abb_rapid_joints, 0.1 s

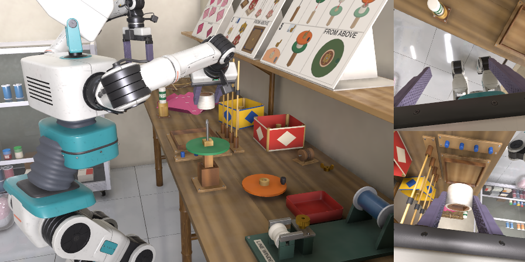R joints 62 124 -48 121 -30 69 -57, 316 -351 211, 41 59 -70, -83 56 -1, 56. L joints 126 25 -89 94 -55 103 -106, 380 80 248, 0 0 -100, 0 -100 0, 128. Torso joints 213. Base. Camera -512 -1134 514, 66 67 -34, 70 -71 -2
T_ROB_R: MoveAbsJ [61.6,124.3,-47.6,121.0,-30.3,69.0,-57.3], vmax, fine, tool0;
T_ROB_R: g_MoveTo 56.1;
T_ROB_L: MoveAbsJ [126.0,25.1,-88.8,94.4,-55.4,103.0,-106.2], vmax, fine, tool0;
T_ROB_L: g_MoveTo 128.0;
Set_torso [213.2];
Set_base [0.0,0.0,0.0];

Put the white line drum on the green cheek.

T_ROB_R: MoveAbsJ [65.8,127.6,-50.6,112.6,-27.1,82.9,-66.2], vmax, fine, tool0;
T_ROB_R: g_MoveTo 46.1;
Set_base [-0.1,0.0,0.0];
